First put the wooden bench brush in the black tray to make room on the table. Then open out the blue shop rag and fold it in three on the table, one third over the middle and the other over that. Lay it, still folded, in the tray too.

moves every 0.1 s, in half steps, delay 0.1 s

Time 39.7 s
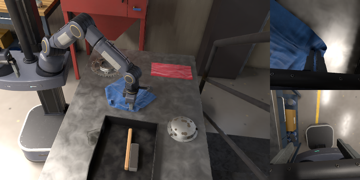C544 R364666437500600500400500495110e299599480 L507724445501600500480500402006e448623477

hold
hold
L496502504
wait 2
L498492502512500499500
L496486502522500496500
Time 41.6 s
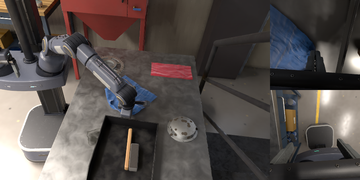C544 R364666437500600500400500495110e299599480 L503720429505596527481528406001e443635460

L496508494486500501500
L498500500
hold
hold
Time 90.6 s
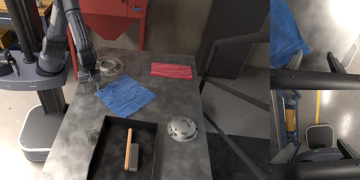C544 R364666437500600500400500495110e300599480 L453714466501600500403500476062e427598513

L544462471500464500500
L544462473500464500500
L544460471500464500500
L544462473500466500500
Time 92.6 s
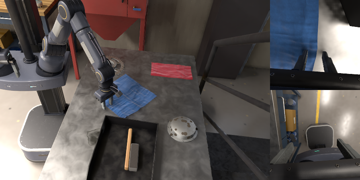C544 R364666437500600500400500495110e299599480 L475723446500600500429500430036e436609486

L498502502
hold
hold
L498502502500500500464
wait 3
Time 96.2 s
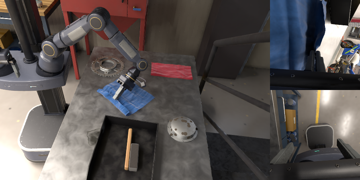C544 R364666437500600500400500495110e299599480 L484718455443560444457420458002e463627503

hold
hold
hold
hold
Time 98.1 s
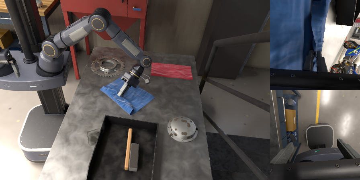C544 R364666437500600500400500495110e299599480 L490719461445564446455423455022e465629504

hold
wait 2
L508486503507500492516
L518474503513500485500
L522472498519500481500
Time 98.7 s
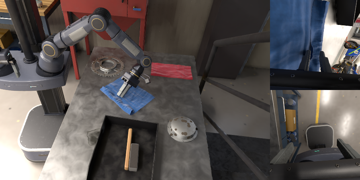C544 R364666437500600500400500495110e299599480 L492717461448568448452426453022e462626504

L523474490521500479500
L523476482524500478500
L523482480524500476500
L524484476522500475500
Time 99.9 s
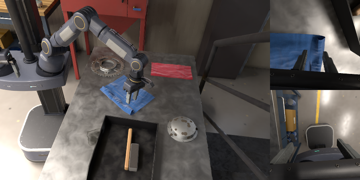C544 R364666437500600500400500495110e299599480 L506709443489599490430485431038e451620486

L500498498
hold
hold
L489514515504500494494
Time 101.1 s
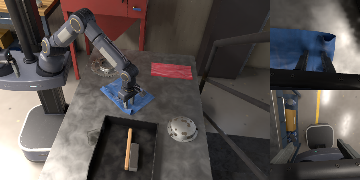C544 R364666437500600500400500495110e299599480 L503723448502600502429503430032e448619482

L498500502500500498500
L498500502
hold
L498500502500500500490
L498500502500500500490
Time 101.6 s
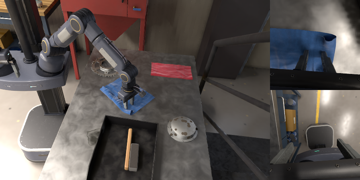C544 R364666437500600500400500495110e299599480 L503724448502600502429503430032e448619482

L498500502500500500490
L498500502500500500490
L498500502502500500490
L498502502502500500490
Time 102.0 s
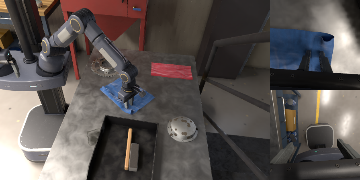C544 R364666437500600500400500495110e299599480 L503724448502600502429503430017e448619482

L498500502500500500494
L498500502500500500494
L498500504500500500495
hold
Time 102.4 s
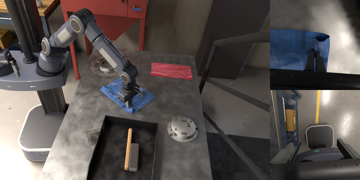C544 R364666437500600500400500495110e299599480 L503724448502600502429503430002e448620482

hold
L498502502
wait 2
L503486508504500496500
L511474517509500493500
L522476526511500487500
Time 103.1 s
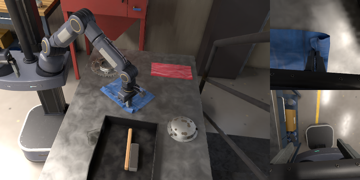C544 R364666437500600500400500495110e299599480 L504723449503600503429504430002e448619482

L528486534513500485500
L528494534513500487500
L522500530509500491500
L513502517
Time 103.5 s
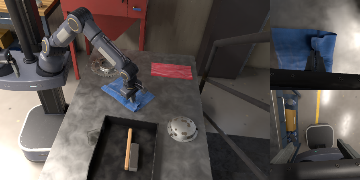C544 R364666437500600500400500495110e299599480 L509720455512598512430517431002e446618481

hold
hold
hold
hold
L504502506
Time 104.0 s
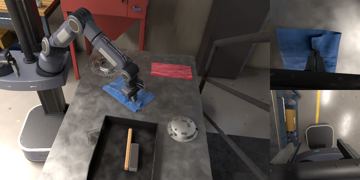C544 R364666437500600500400500495110e299599480 L511720457514598514430520431002e446619481

L507506511
L505504508
hold
hold
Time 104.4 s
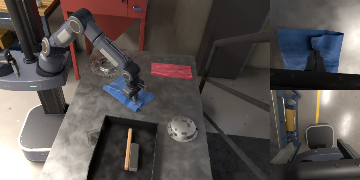C544 R364666437500600500400500495110e299599480 L513721458514598514430520431002e447619481

hold
L498498502500500500524
hold
hold
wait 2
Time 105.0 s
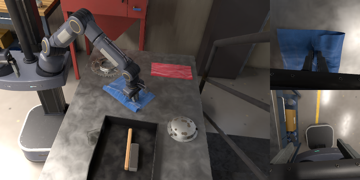C544 R364666437500600500400500495110e299599480 L513721458514598514430520431025e447619481

hold
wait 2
L495472508496500504506
L487448517491500507500
L461444535489500511500
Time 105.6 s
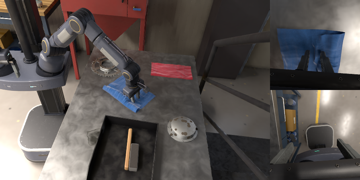C544 R364666437500600500400500495110e299599480 L512719458513598513430518431026e447618482

L436452552489500513500
L422468557489500511500
L416482556491500507500
L416492554494500506500
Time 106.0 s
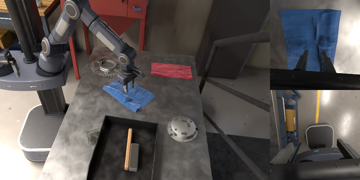C544 R364666437500600500400500495110e299599480 L498709470504600503429505430032e437605500

L418496554496500506500
L431498545498500506500
L450498533
L473498518
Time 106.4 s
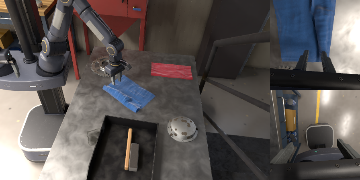C544 R364666437500600500400500495110e299599480 L484709479501600500429501430032e431600510

L489498507
hold
hold
L500498502498500500500
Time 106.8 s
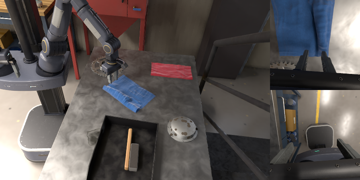C544 R364666437500600500400500495110e300599480 L480709481500600501429501430032e429599512

hold
L494512498500500500504
L485538489
L485550487
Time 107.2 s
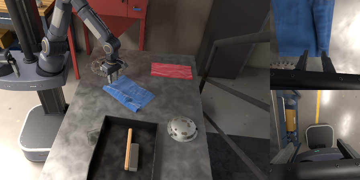C544 R364666437500600500400500495110e299599480 L480710481500600500429500430032e430599511

L488546493
L494536500
L496528502
L498516500
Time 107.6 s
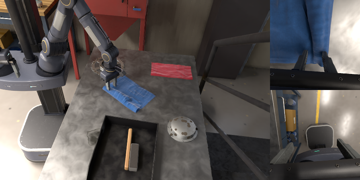C544 R364666437500600500400500495110e299599480 L478720479500600500429500430036e434602505

L498504502
hold
L498498502
hold
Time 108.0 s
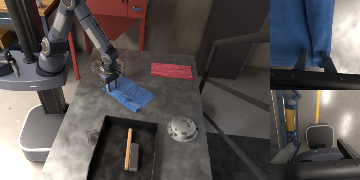C544 R364666437500600500400500495110e299599480 L478723479500600500429500430036e435603504

hold
L498500502
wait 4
L500498502500500500490
L500498502500500500490
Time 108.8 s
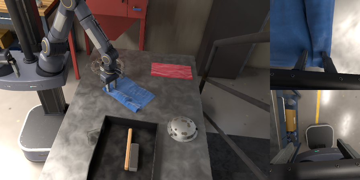C544 R364666437500600500400500495110e299599480 L478723479500600500429500430036e435603503

L498498502500500500490
hold
L498498502500500500490
L498498502500500500490
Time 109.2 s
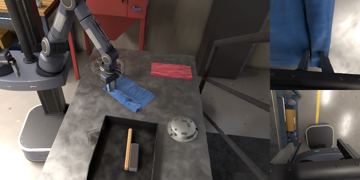C544 R364666437500600500400500495110e299599480 L478723479500600500429500430026e435603503

L498498500500500500490
L498498502500500500491
L498498502498500500492
L498498502498500500494
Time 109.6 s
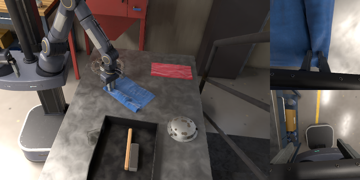C544 R364666437500600500400500495110e299599480 L478723479500600500429500430012e435603503

hold
hold
hold
hold
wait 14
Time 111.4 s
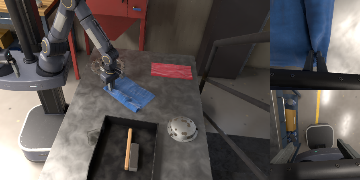C544 R364666437500600500400500495110e299599480 L478723479500600500429500430007e435603504

hold
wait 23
L503480508509500491500
L511464515517500483500
L515466517517500481500
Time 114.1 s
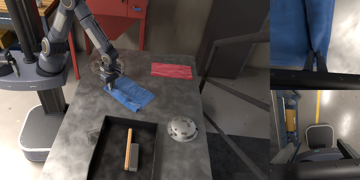C544 R364666437500600500400500495110e299599480 L478721479502600502429503430007e434602504

L517476519517498483500
L509488513511498489500
hold
hold
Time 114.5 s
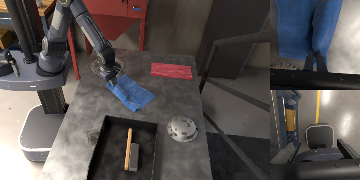C544 R364666437500600500400500495110e300599480 L482716482514598514431520431007e431601506

hold
L502500506509500493500
L505502508517500485500
L505504508519500481500
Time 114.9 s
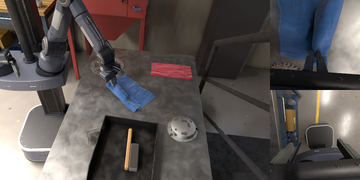C544 R364666437500600500400500495110e300599480 L482717483518597518432526432007e431601504

L505504510522500477500
L505506510522500477500
L502510506519502479500
L494512496509500491500
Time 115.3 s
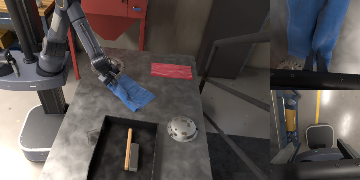C544 R364666437500600500400500495110e299599480 L484718485531590532436544437007e431602497

L485514489498500500500
L488510493
L494502498498500502500
hold
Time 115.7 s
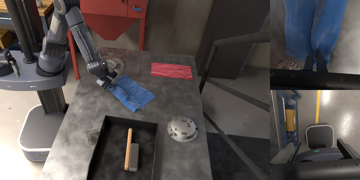C544 R364666437500600500400500495110e299599480 L482721483535587534438549438007e431604492

L498498502
L498498502500500500519
hold
hold
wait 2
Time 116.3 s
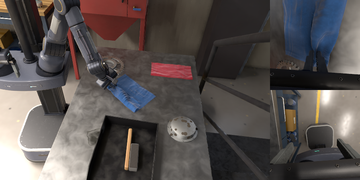C544 R364666437500600500400500495110e299599480 L482721483534588534438548438013e431604492

hold
hold
hold
L500478504494500506500
L503458508487500513500
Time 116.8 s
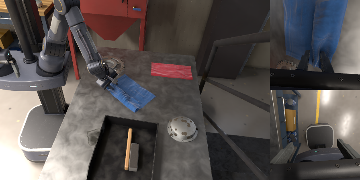C544 R364666437500600500400500495110e299599480 L482720483534588533437547438026e431604492

L509452517483500517500
L516454523479500521500
L520462527478500523500
L522468532478500523500
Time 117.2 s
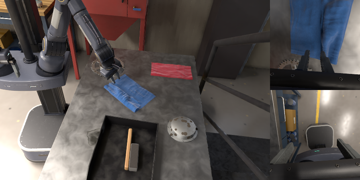C544 R364666437500600500400500495110e299599480 L485711486521596520432529432026e429599508

L524470532478500523500
L522472532479500521500
L516476525481502517500
L511482519487502511500
